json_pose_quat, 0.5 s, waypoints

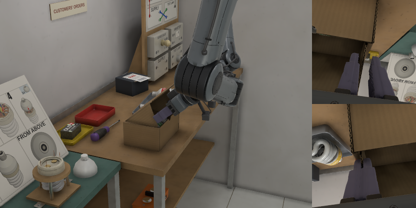R 370 -113 112, 75 7 -65, -11 99 -1, 2. L 332 62 129, 75 6 -66, -8 100 1, 20. Base. Camera -236 1160 661, 44 -82 -37, -88 -47 0
{"right": {"position": [0.370, -0.113, 0.112], "rotation": [0.416, -0.051, 0.908, 0.016], "gripper": 0.002}, "left": {"position": [0.332, 0.062, 0.129], "rotation": [0.412, -0.033, 0.910, 0.019], "gripper": 0.020}, "base": [0.000, 0.000, 0.000]}

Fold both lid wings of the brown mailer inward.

{"right": {"position": [0.370, -0.112, 0.112], "rotation": [0.411, -0.050, 0.910, 0.015], "gripper": 0.000}, "left": {"position": [0.339, 0.134, 0.149], "rotation": [0.357, 0.000, 0.931, -0.074], "gripper": 0.060}}
